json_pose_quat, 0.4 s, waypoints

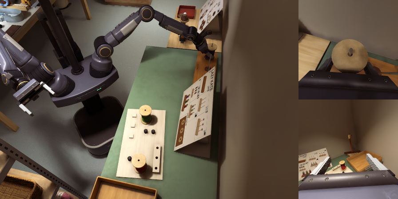R 431 -218 400, 94 32 -7, 32 -94 -9, 110. L 379 843 93, 36 57 -74, 85 -53 0, 80. Camera 1125 -69 1089, -52 28 -81, 54 84 -6
{"right": {"position": [0.431, -0.218, 0.400], "rotation": [0.141, -0.727, -0.089, -0.667], "gripper": 0.110}, "left": {"position": [0.379, 0.843, 0.093], "rotation": [0.173, -0.817, -0.452, -0.313], "gripper": 0.080}}

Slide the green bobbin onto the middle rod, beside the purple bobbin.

{"right": {"position": [0.431, -0.219, 0.400]}, "left": {"position": [0.345, 0.717, 0.153], "rotation": [0.160, -0.837, -0.415, -0.320], "gripper": 0.086}}
